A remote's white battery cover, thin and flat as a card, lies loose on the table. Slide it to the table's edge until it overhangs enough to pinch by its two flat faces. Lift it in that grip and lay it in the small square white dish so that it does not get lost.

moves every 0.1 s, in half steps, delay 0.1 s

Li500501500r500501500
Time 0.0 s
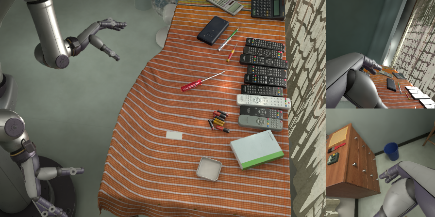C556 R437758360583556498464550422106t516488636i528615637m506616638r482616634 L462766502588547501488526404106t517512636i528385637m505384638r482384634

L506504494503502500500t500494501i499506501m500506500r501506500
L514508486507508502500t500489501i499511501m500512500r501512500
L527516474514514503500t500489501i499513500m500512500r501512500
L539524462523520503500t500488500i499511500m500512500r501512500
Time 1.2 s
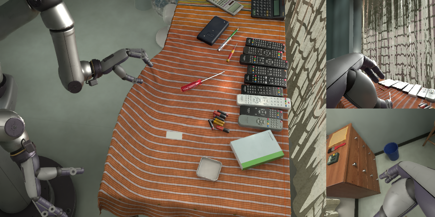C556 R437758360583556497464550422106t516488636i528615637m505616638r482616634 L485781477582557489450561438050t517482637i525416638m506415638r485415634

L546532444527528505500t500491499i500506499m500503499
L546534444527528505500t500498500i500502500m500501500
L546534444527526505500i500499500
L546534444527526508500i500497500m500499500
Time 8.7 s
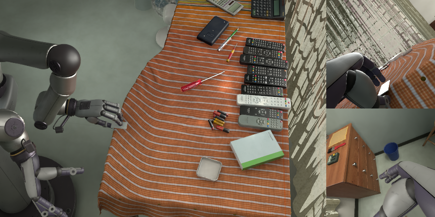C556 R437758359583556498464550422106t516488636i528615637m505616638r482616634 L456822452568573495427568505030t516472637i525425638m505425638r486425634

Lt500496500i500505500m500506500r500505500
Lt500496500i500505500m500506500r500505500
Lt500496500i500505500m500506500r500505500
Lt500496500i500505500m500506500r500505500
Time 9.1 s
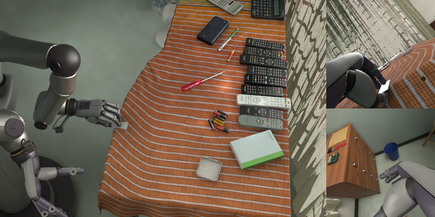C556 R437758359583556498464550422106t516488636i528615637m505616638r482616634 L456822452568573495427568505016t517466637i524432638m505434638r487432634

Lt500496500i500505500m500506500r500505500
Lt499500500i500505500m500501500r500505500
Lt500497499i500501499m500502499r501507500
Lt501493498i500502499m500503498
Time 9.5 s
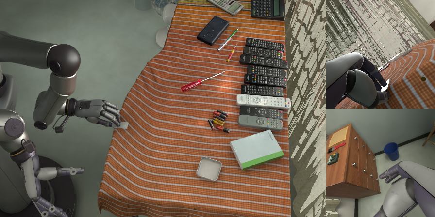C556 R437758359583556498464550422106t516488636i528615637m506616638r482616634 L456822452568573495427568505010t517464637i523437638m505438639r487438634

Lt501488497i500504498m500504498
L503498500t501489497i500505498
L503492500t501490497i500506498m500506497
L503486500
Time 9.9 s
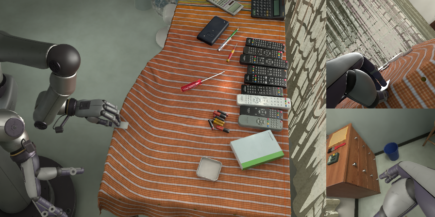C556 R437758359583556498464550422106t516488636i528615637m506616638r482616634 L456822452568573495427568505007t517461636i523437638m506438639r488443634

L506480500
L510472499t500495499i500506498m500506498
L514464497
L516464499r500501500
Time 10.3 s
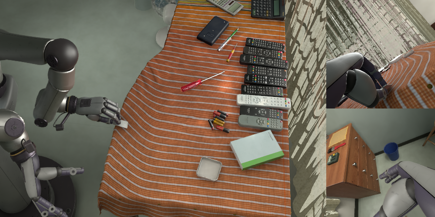C556 R437758360583556498464550422106t516488636i528615637m506616638r482616634 L458817452568573495427568505000t517456635i523439637m505441637r488443634

L514470497t500497499i500505499
L510480499m500503499r500502500
L506490500t500496499
Lm500504498
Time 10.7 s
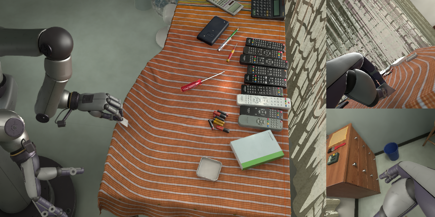C556 R437758359583556498464550422106t516488636i528615637m506616638r482616634 L460811452568573495427568505000t517456635i523441637m505442637r488444634

hold
Li500505498
L509500494
L523498486500502500500
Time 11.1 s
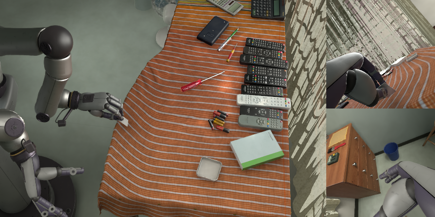C556 R437758359583556498464550422106t516488636i528615637m505616638r482616634 L461811452568573495427568505000t517456635i523441637m506442637r488445634

L546496472500506500500
L569494459501510501500
L583492450503512500500
L590490446503512500500
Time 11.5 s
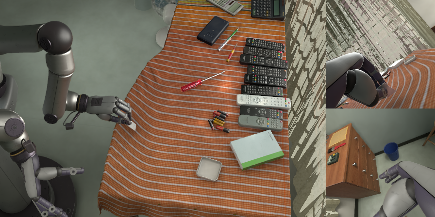C556 R437758359583556498464550422106t516488636i528615637m506616638r482616634 L470810446568573493427568509000t517456635i523441637m506442637r488445634

L593490446503512500500
L593490446503512500500
L593490446501512501500
L593490443501514501500
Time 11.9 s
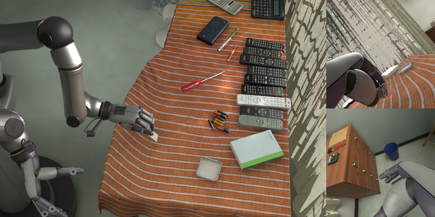C556 R437758360583556498464550422106t516488636i528615637m506616638r482616634 L490808434567574489428568517000t517456635i523441637m506442637r488445634

L591490445503514500500
L591492445503512500500
L593492446501512501500
L593492446501512501500
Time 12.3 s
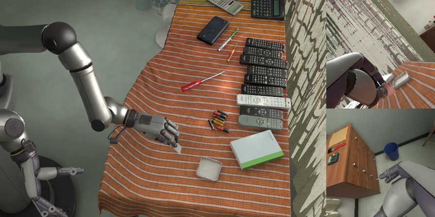C556 R437758360583556497464550422106t516488636i528615637m506616638r482616634 L511806422565574485430567525000t517456635i523441637m506442637r488445634

L591496448501512499500
L589506448501510499500
L573516457500508500500
L550524471
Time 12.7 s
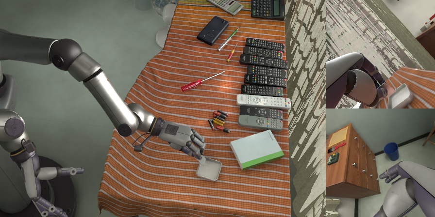C556 R437758360583556497464550422106t516488636i528615637m505616638r482616634 L531805410563575481432566532000t517456635i523441637m505442637r488445634

L526522486
L509512494
hold
hold
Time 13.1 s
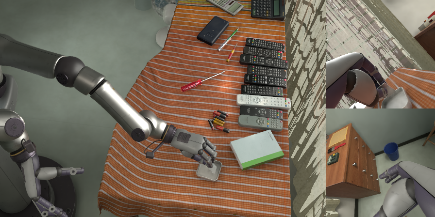C556 R437758360583556498464550422106t516488636i528615637m505616638r482616634 L538809407563575480432566533000t517456635i523441637m505442637r488445634

hold
Lt499496499
L501502499
L503508500
L506514500501502501500
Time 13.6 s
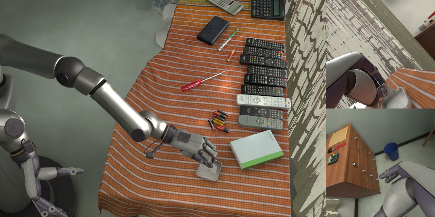C556 R437758359583556498464550422106t516488636i528615637m505616638r482616634 L538809406563575480432566533000t517456635i523441637m505442637r488445634

L507516502
L507514502501502501500
hold
L501502499
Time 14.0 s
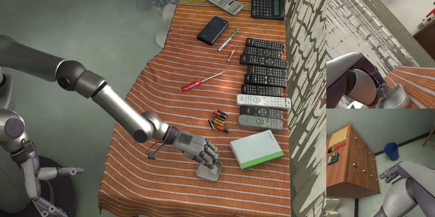C556 R437758359583556498464550422106t516488636i528615637m505616638r482616634 L539812407562576480432565535000t517456635i523441637m506442637r488445634

hold
hold
Lt499497499i500504499m500503499
Lt500499500i500501500m500501500
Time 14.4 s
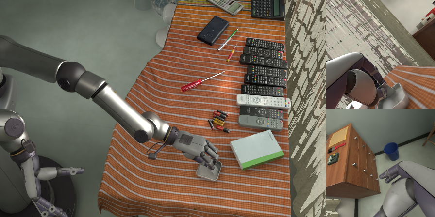C556 R437758359583556498464550422106t516488636i528615637m506616638r482616634 L540812407562576480432565535000t517456635i523441637m505442637r488445634

Lt500501500i500499500m500499500r500499500
Lt500502500i500499500m500499500r500498500
Lt500502500i500498500m500498500r500497500
Lt500503500i500498500m500498500r500497500
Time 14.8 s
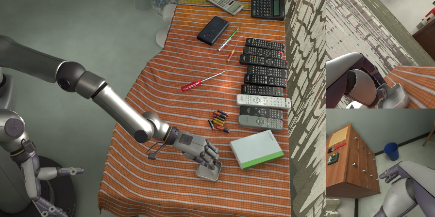C556 R437758359583556498464550422106t516488636i528615637m505616638r482616634 L540812407562576480432565535001t517457636i523440638m505441638r488444634

hold
Li500497500m500496500r499494500
Lt500502501m500496500r499492500
Li500498500
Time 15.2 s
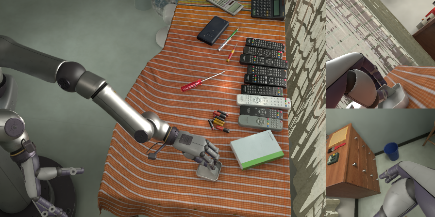C556 R437758359583556498464550422106t516488636i528615637m506616638r482616634 L540812407562576480432565535006t516460636i523437638m506437638r487439634

Lt500502501i500498500
L503496500
L503490500
L500482500
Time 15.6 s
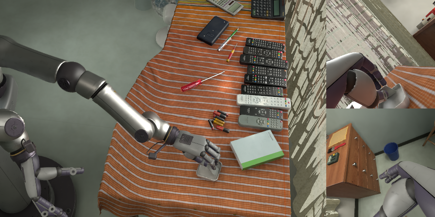C556 R437758359583556498464550422106t516488636i528615637m505616638r482616634 L540812407562576480432565535011t516462637i524435638m506435638r487434634

L497476500
L496472501
L490470504t500503500i500498500m500497500r500498500
L479464510t500509500i501492500m500491500r499492500
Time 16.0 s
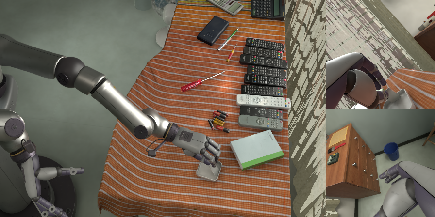C556 R437758359583556498464550422106t516488636i528615637m506616638r482616634 L539806407562576480432565535011t516462637i524435638m506435638r487434634

L469458514t500514500i501487500m500486500r499490500
L457454516t500517500i502483500m500486500r499484500
L452454519t500514500i501486500m500487500r499486500
L460464516i501492500
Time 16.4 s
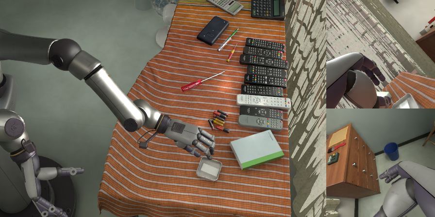C556 R437758359583556498464550422106t516488636i528615637m505616638r482616634 L531797410562576479432565535041t516477637i525420638m506420638r486420634

L476478510501500501500m500495500
L487490504
hold
hold
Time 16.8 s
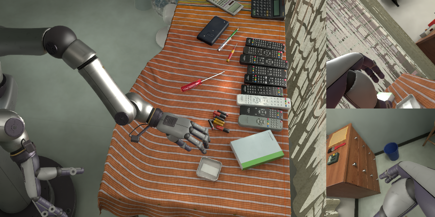C556 R437758359583556498464550422106t516488636i528615637m506616638r482616634 L526793412562576480432565535053t516483637i526414638m505414638r485413634

hold
hold
hold
hold
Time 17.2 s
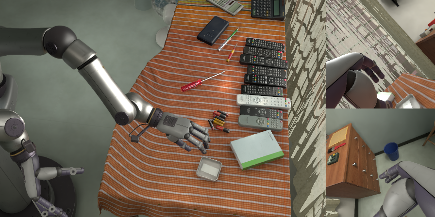C556 R437758360583556498464550422106t516488636i528615637m505616638r482616634 L526793412562576480432565535053t516483637i526414638m506414638r485413634

hold
hold
hold
hold
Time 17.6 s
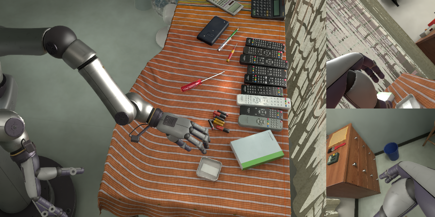C556 R437758360583556498464550422106t516488636i528615637m506616638r482616634 L526793412562576480432564535053t516483637i526414638m506414638r485413634

done
